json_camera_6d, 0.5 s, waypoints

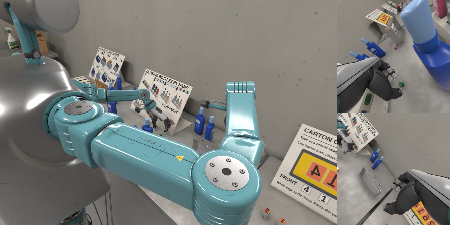R 208 76 691, -4 86 50, 50 -42 76, 48, tips 15 16 125, 22 78 126, 4 78 125. L -48 97 1158, -4 87 50, -97 -16 20, 32, tips 15 -23 124, 21 -71 125, 4 -71 125. Base. Camera 708, 5 -87 -50
{"right": {"position": [0.208, 0.076, 0.691], "rotation": [-0.865, -0.286, 0.413, 0.500, -0.418, 0.758], "gripper": 0.048, "thumb": [0.015, 0.016, 0.125], "index": [0.022, 0.078, 0.126], "middle": [0.004, 0.078, 0.125]}, "left": {"position": [-0.048, 0.097, 1.158], "rotation": [-0.254, 0.470, -0.845, -0.966, -0.160, 0.201], "gripper": 0.032, "thumb": [0.015, -0.023, 0.124], "index": [0.021, -0.071, 0.125], "middle": [0.004, -0.071, 0.125]}, "base": [0.000, 0.000, 0.000]}

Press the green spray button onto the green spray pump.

{"right": {"position": [0.208, 0.076, 0.691], "rotation": [-0.865, -0.286, 0.412, 0.500, -0.418, 0.759], "gripper": 0.047, "thumb": [0.015, 0.015, 0.125], "index": [0.021, 0.078, 0.126], "middle": [0.004, 0.078, 0.125]}, "left": {"position": [-0.045, 0.124, 1.171], "rotation": [-0.253, 0.470, -0.846, -0.967, -0.160, 0.200], "gripper": 0.018, "thumb": [0.015, -0.029, 0.124], "index": [0.021, -0.067, 0.125], "middle": [0.004, -0.068, 0.125]}, "base": [0.000, 0.000, 0.000]}
